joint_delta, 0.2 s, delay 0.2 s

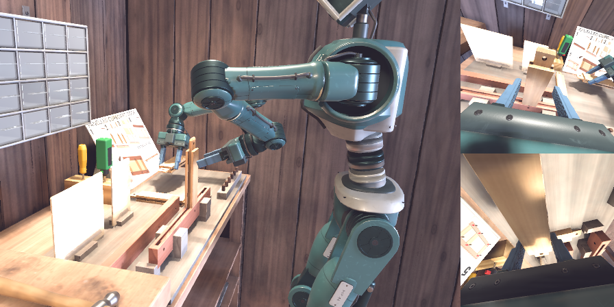R joints 72 12 -80 13 106 -74 -94, 635 -204 874, 2 42 -91, -100 4 0, 50. L joints 88 20 -128 132 6 -102 -53, 419 80 990, 91 -1 -42, -1 -100 1, 64. Torso joints 465. Base. Camera 145 1108 1279, 19 -95 -24, -98 -20 5

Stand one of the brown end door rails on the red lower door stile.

R494607465753449559613490 L499511551509558496509500 B500500500
